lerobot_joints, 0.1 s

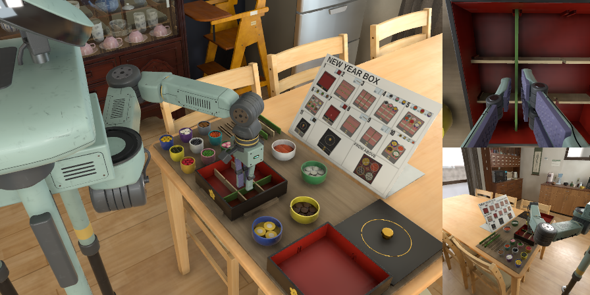R joints -83 97 84 132 81 90 117, 568 100 769, 0 0 -100, -23 97 0, 14. Torso joints 543. Base. Camera 241 -670 1523, 25 76 -60, 94 -34 -3
{"j1.pos": -82.8, "j2.pos": 97.4, "j3.pos": 84.0, "j4.pos": 131.6, "j5.pos": 80.8, "j6.pos": 89.6, "j7.pos": 117.3, "grip.pos": 12, "t1.pos": 543.5, "forward.pos": 0.0, "left.pos": 0.0, "turn_left.pos": 0.0}

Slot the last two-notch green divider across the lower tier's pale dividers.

{"j1.pos": -83.2, "j2.pos": 99.5, "j3.pos": 79.4, "j4.pos": 129.8, "j5.pos": 76.1, "j6.pos": 91.9, "j7.pos": 117.8, "grip.pos": 14, "t1.pos": 543.4, "forward.pos": -0.1, "left.pos": 0.0, "turn_left.pos": 0.0}
